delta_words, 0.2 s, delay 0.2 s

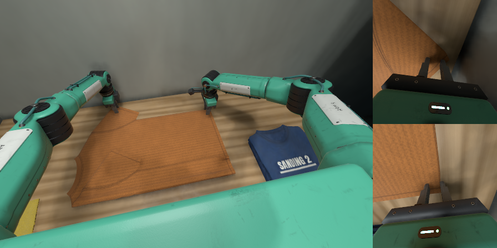R 114 696 587, 1 100 0, -21 0 98, 28. L -391 695 598, 1 100 0, -20 0 98, 28. Base. Head -12 54. Camera 1510, 0 82 58, 100 0 0

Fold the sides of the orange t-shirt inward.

R down 3 tipaway 0 close 6 L down 4 near 1 tipnear 1 tipleft 1 close 6 B500500500
